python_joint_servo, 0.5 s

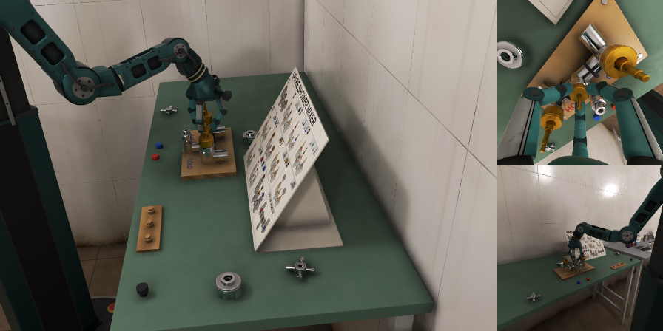R joints -76 20 82 -12 -66 -161, 210 452 938, -2 -4 -100, -52 -85 4, 25, tips 0 -21 152, 17 10 152, -18 10 152. Torso joints 827. Base. Camera 1145 -423 1544, -58 65 -50, 76 64 -5
arm.servo_j([-1.331, 0.345, 1.433, -0.201, -1.155, -2.814])
arm.gripper.move(0.025)
arm.move_thumb(0.000, -0.021, 0.152)
arm.move_index(0.017, 0.010, 0.152)
arm.move_middle(-0.018, 0.010, 0.152)
torso.move(0.827)
base.move(0.000, 0.000, 0.000)

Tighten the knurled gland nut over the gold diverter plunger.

arm.servo_j([-1.420, 0.515, 1.154, -0.649, -1.607, -1.693])
arm.gripper.move(0.009)
arm.move_thumb(0.000, 0.001, 0.140)
arm.move_index(-0.009, -0.005, 0.134)
arm.move_middle(0.010, -0.006, 0.134)
